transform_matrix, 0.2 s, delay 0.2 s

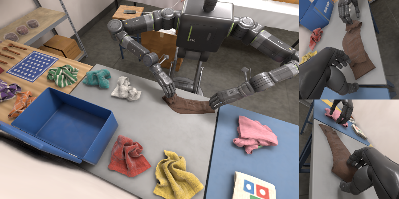R 442 -121 818, 20 26 -94, 59 74 33, 52, tips 15 13 124, 21 80 125, 4 81 125, -13 81 122, -27 83 109. L 478 159 851, 0 0 -100, -26 97 0, 55, tips 14 -12 125, 21 -82 125, 4 -82 126, -13 -82 122, -28 -85 109. Base. Camera 964 -108 1514, -53 -14 -84, -25 97 0
right matrix: -0.784 0.587 0.203 0.442 0.621 0.740 0.258 -0.121 0.001 0.328 -0.945 0.818; gripper: 0.052; thumb: 0.015 0.013 0.124; index: 0.021 0.080 0.125; middle: 0.004 0.081 0.125; ring: -0.013 0.081 0.122; little: -0.027 0.083 0.109
left matrix: -0.966 -0.260 0.001 0.478 -0.260 0.966 0.001 0.159 -0.001 0.001 -1.000 0.851; gripper: 0.055; thumb: 0.014 -0.012 0.125; index: 0.021 -0.082 0.125; middle: 0.004 -0.082 0.126; ring: -0.013 -0.082 0.122; little: -0.028 -0.085 0.109
base: 0.000 0.000 0.000

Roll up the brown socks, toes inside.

right matrix: -0.781 0.598 0.179 0.445 0.624 0.750 0.218 -0.120 -0.005 0.282 -0.959 0.806
left thumb: 0.015 -0.011 0.125; ring: -0.012 -0.083 0.122
